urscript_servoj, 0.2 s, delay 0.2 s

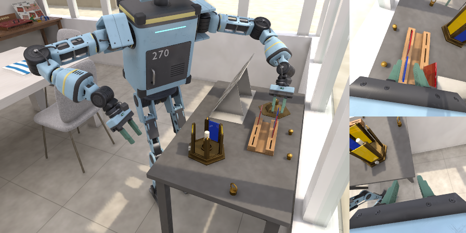R joints 36 89 -50 127 -113 34 8, 382 -346 174, 47 35 -81, 59 -81 -1, 50. L joints 87 64 -103 83 -55 35 -61, 528 357 124, 36 -53 -77, -82 -57 0, 32. Torso joints 497. Base. Camera 1180 -611 806, -72 42 -55, 52 85 -4
servoj([0.6255, 1.5519, -0.8764, 2.2200, -1.9663, 0.5925, 0.1426]) # right
rq_move(140) # right
servoj([1.5220, 1.1125, -1.7966, 1.4509, -0.9522, 0.6032, -1.0733]) # left
rq_move(182) # left
set_torso([0.497])
set_base([0.000, 0.000, 0.0000])

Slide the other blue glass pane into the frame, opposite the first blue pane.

servoj([1.4855, 1.0977, -1.7862, 1.4260, -0.9361, 0.5865, -1.1053]) # left
set_base([0.000, 0.000, -0.0001])
